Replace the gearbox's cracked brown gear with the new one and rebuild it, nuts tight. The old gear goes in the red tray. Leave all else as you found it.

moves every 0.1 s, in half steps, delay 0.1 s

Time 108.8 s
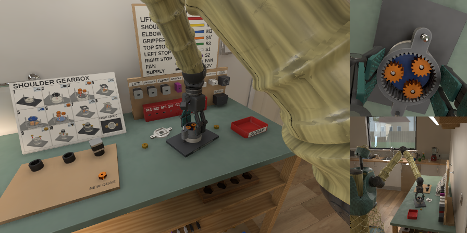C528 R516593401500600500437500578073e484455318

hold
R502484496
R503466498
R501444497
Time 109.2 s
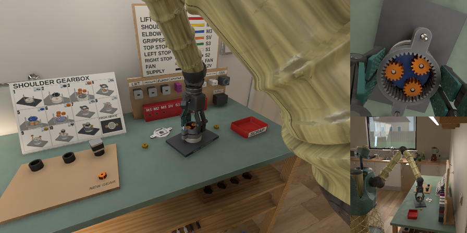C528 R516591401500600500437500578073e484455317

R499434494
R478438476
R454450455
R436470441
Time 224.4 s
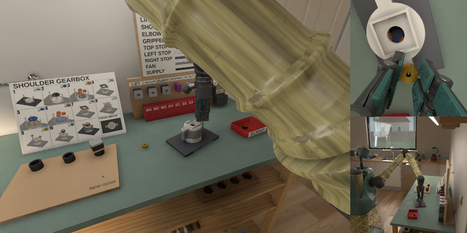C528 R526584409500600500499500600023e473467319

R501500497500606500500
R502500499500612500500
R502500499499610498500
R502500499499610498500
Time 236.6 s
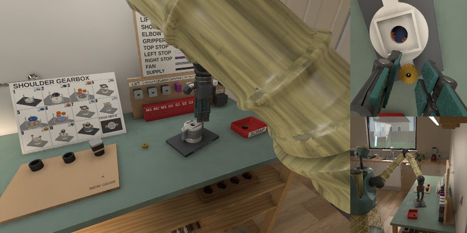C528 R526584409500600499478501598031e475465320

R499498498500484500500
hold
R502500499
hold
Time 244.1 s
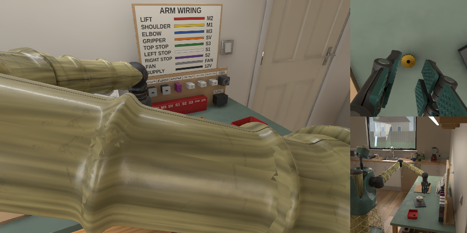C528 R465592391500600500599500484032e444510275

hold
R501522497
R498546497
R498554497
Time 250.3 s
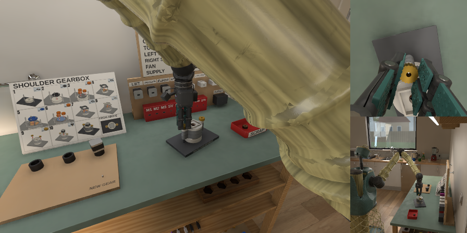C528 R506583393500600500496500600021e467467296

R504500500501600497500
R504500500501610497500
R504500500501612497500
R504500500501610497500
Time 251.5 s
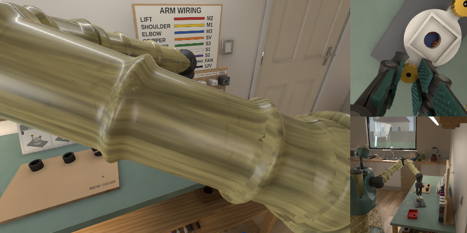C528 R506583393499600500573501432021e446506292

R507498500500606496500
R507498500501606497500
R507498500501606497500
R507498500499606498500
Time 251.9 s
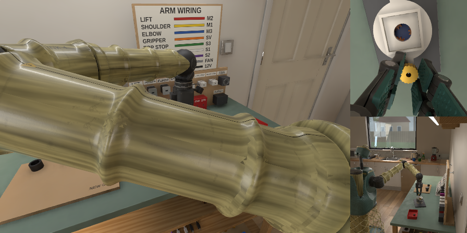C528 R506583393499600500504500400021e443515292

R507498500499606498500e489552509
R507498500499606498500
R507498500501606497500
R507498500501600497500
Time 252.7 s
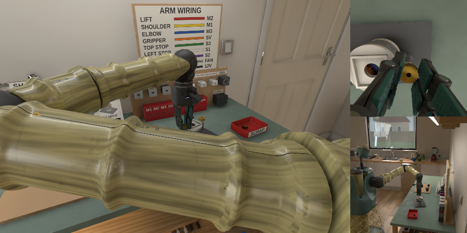C528 R506584392498600500404498472021e440528293

hold
R502498499500500500500
hold
hold
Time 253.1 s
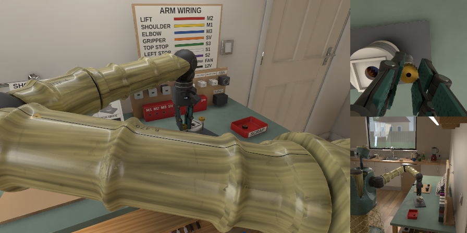C528 R506584392498600500404498473021e440528293

hold
R502498499
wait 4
R504498500501476497510
R505498501501448497500
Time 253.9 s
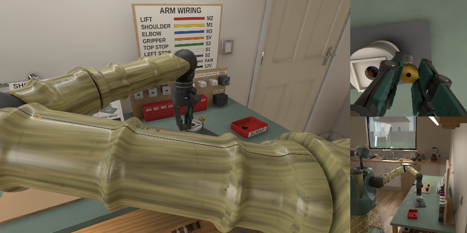C528 R506583393499600500406499466023e440528293

R504498500500422500500
R502500499500404500500
R501500497500396500500e506466494
R499498498500396500500
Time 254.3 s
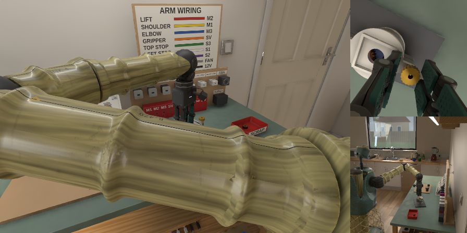C528 R506584393500600499448499415031e442521293

R500498500500396500500
R500498500500396500500
R501498497500396500500e510464497
R501498497501396502500
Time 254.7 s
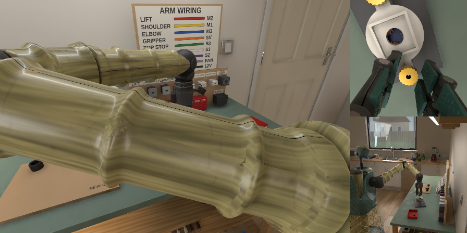C528 R506583393500600499523499403031e444512292

R500500500501396502500
R500498500500396500500
R502498499502394499500
R501498497501396502500
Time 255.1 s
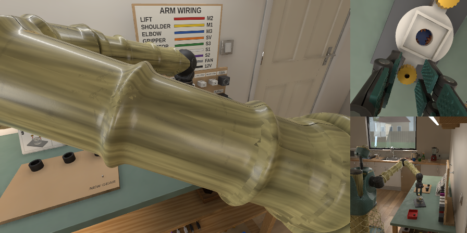C528 R506583393500600499580499440031e446504292

R501498497500396500500
R500498500500396500500e521454499
R497498499500396500500
R499498498500394500500
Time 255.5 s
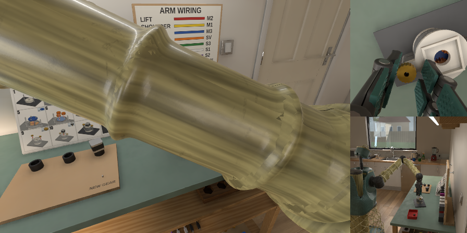C528 R506583393501600500599500515031e451493292

R502498499501390502500
R502498499501390502500
R499498498500390500500
R499498498500390500500
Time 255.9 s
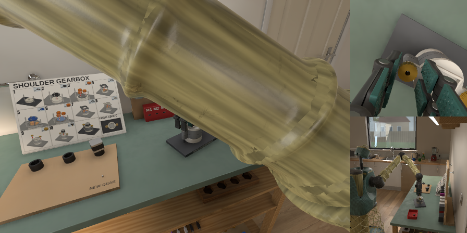C528 R506583393500600500547500588031e461475294

R499500498500398500500
R500498500501418502500
R500498500501452502483
R500498500502506499500
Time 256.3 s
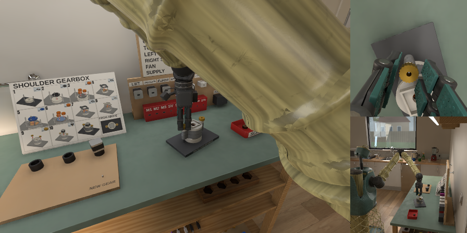C528 R506583393499600500489500599031e470464297

R499500498499554498500
R499500498500586500500
R500500500500604500500
R500500500500610500500
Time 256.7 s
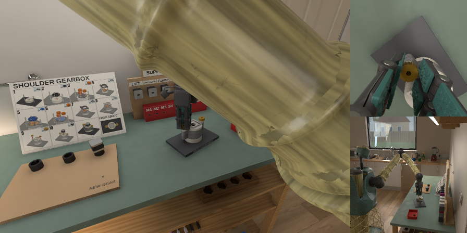C528 R506583393500600500535500594023e464471295

R500500500501612497500
R501500502501612497500
R501500502502610499500
R504500502502608499500
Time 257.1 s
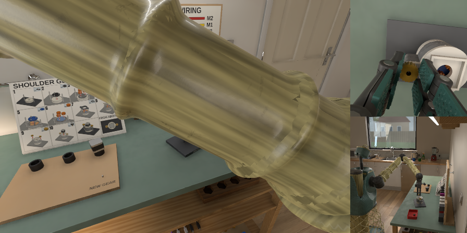C528 R506583392500600499593500538023e455485293

R504500502501606497500e467568496
R504500502501606497500
R504500502501606497500
R507500503501608497500
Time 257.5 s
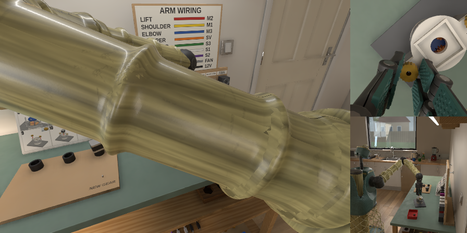C528 R506583392499600499587500452023e447501292

R507500503501606497500
R507500503500606496500
R507500503500606496500e480562503
R508500502501606497500
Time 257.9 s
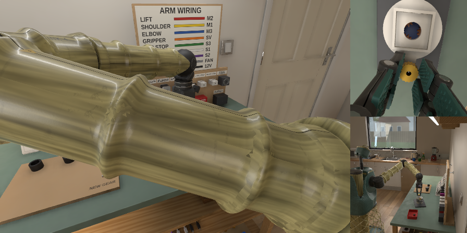C528 R505583392499600499527500404023e444511292

R508498502501606497500
R508498502500606496500
R510498501498606497500
R509498499499608498500e491546508
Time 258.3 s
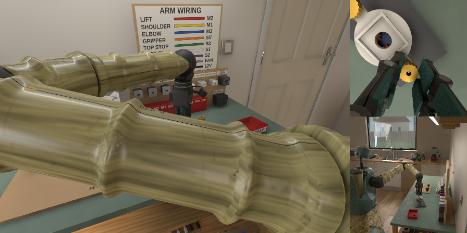C528 R505583393499600499451499413023e442520292

R509498499501608497500e491550505
R509498499501594497500
R509498499499576498500
R509498499499550498500
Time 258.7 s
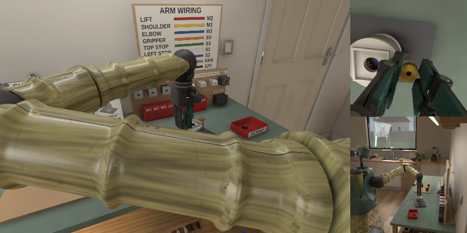C528 R505584393499600500407499464023e440528293

R508498498501522497500
hold
hold
R502498499500500500500
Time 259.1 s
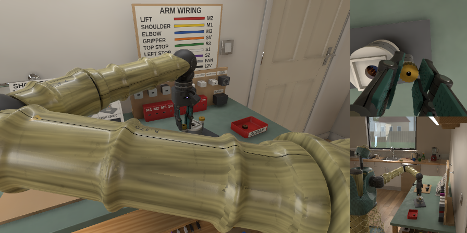C528 R505584393499600500404499473023e440529293

hold
hold
hold
R502498499
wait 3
R504498500499476498510
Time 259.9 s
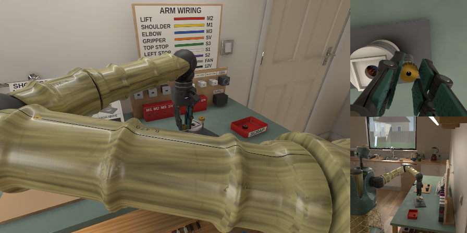C528 R505584393499600500404499473023e440529293

R506498499499446498508
R506498499500422500500
R503498498500404500500
R501498497502396499500e507472496
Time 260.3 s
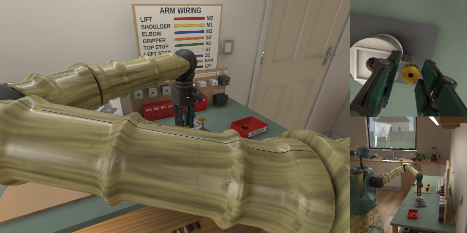C528 R506583393499600499425499434031e441522293

R499498498502396499500
R499500498500396500500
R500500500500396500500
R502498499500396500500
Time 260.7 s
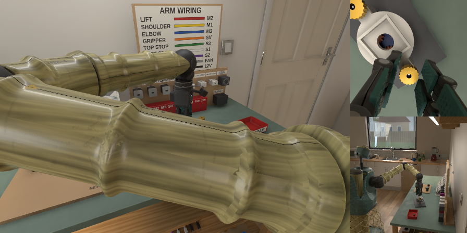C528 R506584393500600499494499400031e443515292

R501498497500396500500
R499498498501396502500e513458499
R500498500501396502500
R502498499500396500500
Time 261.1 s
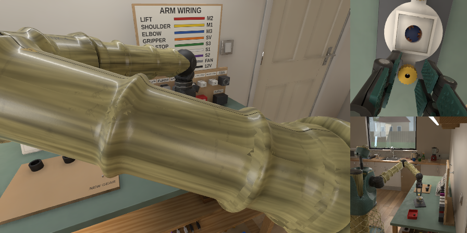C528 R506583393500600500567500425031e446505292

R501500497500394500500
R500498500500394500500
R500498500500396500500
R499498498501396502500
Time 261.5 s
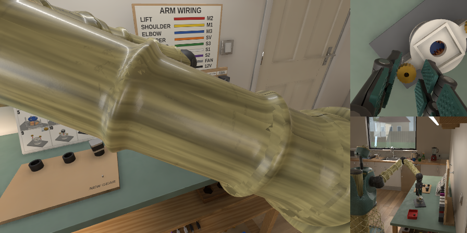C528 R506583393500600500600500495031e451493292

R501498497501394502500
R502498499502392499500
R499498498502390499500e535444504
R497498499500390500500
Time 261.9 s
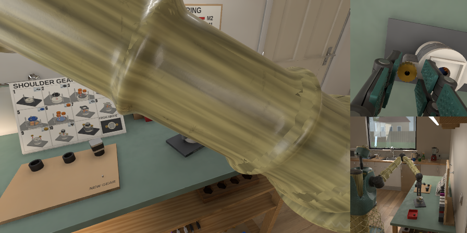C528 R506583393500600500572499569031e458480293

R500498500500390500500
R502498499500398500500
R501498497500418500500
R499500498500452500483
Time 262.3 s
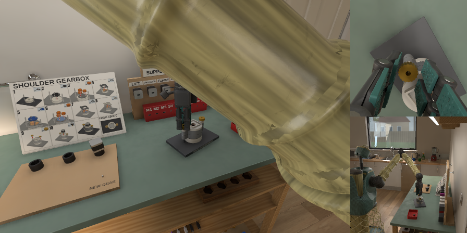C528 R506583393500600500510500600031e466469295

R500500500500504500500
R500498500500552500500
R502498499500588500500
R502498499500606500500
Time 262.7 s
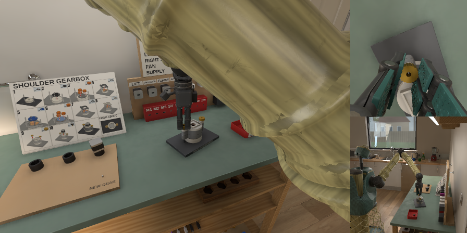C528 R506583393500600500515500599021e464471295

R503498501501612497500
R504498500501612497504
R504498500501612497500
R504498500502612499500
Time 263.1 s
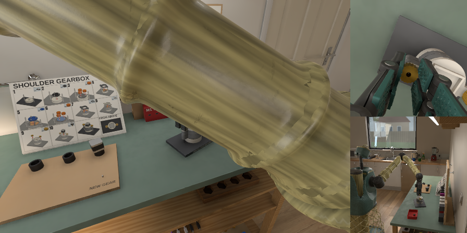C528 R506583393500600500576500565021e457482293

R504498500501610497500
R504498500501608497500e467570496
R504498500501606497500
R504498500501606497500
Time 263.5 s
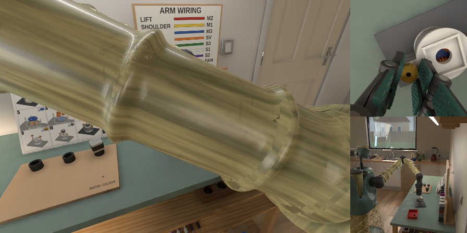C528 R506583393499600500598501479021e448499292

R505498501501608497500
R505498501501608497500
R505498501501608497500
R505498501501608497500e485554502
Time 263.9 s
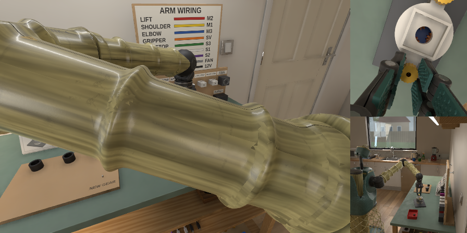C528 R506584393499600500554500416021e445509292

R505498501499608498500
R505498501499606498500e484556505
R507498500501606497500
R505498501501608497500
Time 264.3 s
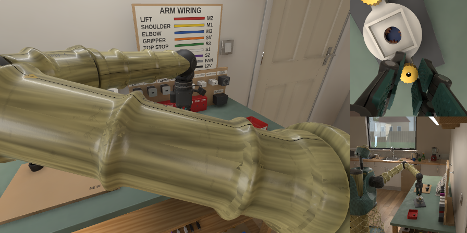C528 R506584393499600499479499402021e442519293

R505498501501608497500
R505498501501606497500
R505498501501596497500
R507498500501578497500e496534505
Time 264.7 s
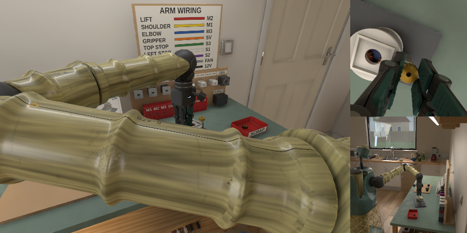C528 R506584392499600500416499446021e440526293

R507498500502550499500
R507498500502522499500
hold
hold
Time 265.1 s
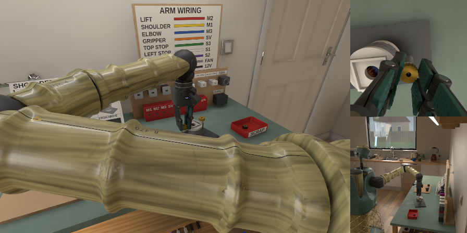C528 R506584392499600500404499473021e440529293

R502498499500500500500
hold
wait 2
R502498499500500500500
hold
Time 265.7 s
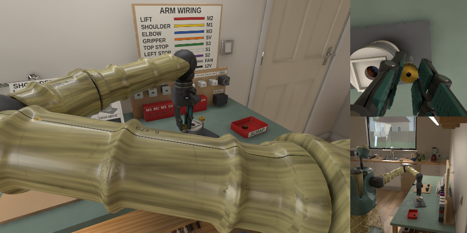C528 R506584392499600500404499472021e440529293

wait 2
R504498500499478498510
R505498501499450498500
R505498501500424500500
R502498499501404502500
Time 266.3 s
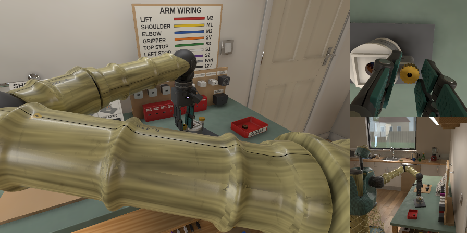C528 R506584393500600499411500455031e440527293

R501498497500396500500e506468494
R501498497502396499500
R500498500501396502500
R499498498500396500500
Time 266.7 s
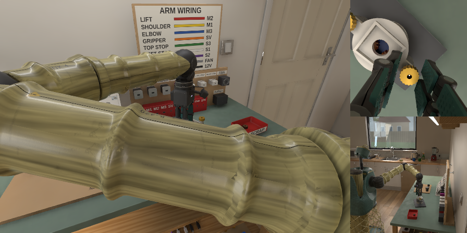C528 R506584393500600500475500403031e443517293

R502498499500396500500
R499498498500396500500e510462497
R500498500500396500500
R502500499500396500500
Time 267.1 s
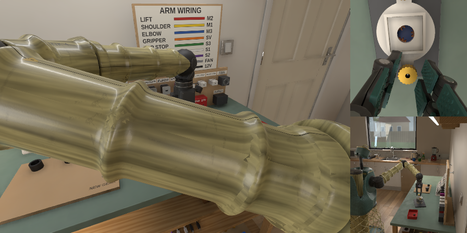C528 R506583393500600499551499414031e445508292

R501500497501396502500
R499498498501396502500
R500498500500396500500
R500498500500394500500e521452499
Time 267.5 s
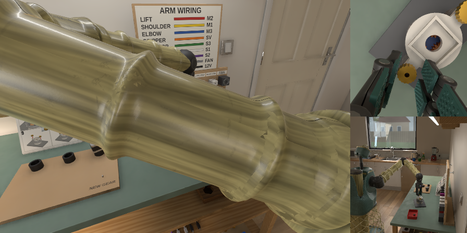C528 R506583393500600500597500475031e449496292

R499498498501394502500
R501498497501394502500
R501498497500392500500
R500498500500390500500
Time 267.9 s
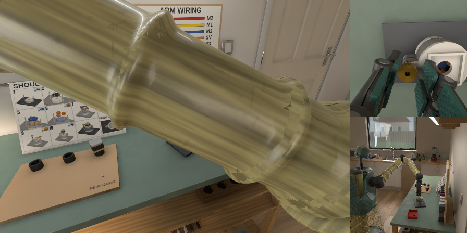C528 R506583393500600500585500553031e456484293

R497498499500390500500
R501498497501390502500
R501498497501398502500
R502498499502418499500
